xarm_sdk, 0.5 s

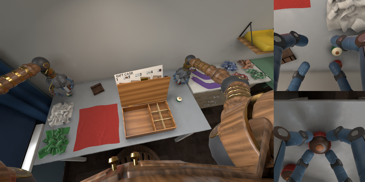R 721 -584 33, 0 0 -100, -70 71 0, 44, tips 0 -32 178, 32 0 179, 0 32 178, -32 0 179. L 696 449 188, 0 1 -100, -69 72 1, 70, tips 0 45 179, 44 0 179, 0 -45 178, -45 0 179. Base. Camera 108 -14 910, 55 -11 -83, -19 -98 0
right.set_servo_cartesian([721.4, -584.0, 33.1, -179.9, 0.1, -135.6])
right.set_gripper_position(192)
right.move_thumb(0.0, -31.6, 178.4)
right.move_index(32.4, 0.1, 178.5)
right.move_middle(0.0, 32.2, 178.4)
right.move_ring(-31.6, -0.2, 178.5)
left.set_servo_cartesian([695.7, 449.1, 188.0, 179.6, 0.0, -136.1])
left.set_gripper_position(307)
left.move_thumb(0.0, 45.0, 178.9)
left.move_index(44.4, -0.2, 179.2)
left.move_middle(0.4, -45.1, 178.4)
left.move_ring(-44.9, 0.4, 178.7)
base.move(0.0, 0.0, 0.0)

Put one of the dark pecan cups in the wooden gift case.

right.set_servo_cartesian([720.8, -584.0, 67.7, -179.9, 0.1, -135.6])
right.set_gripper_position(127)
right.move_thumb(0.0, -23.9, 175.0)
right.move_index(20.6, 0.0, 173.4)
right.move_middle(0.1, 20.4, 173.3)
right.move_ring(-20.6, 0.0, 173.7)
left.set_servo_cartesian([695.7, 449.0, 188.0, 179.6, 0.0, -136.1])
left.set_gripper_position(306)
left.move_thumb(0.0, 45.2, 178.9)
left.move_index(44.6, -0.3, 179.1)
left.move_middle(0.4, -45.2, 178.4)
left.move_ring(-45.0, 0.5, 178.6)
base.move(0.0, -0.1, 0.0)
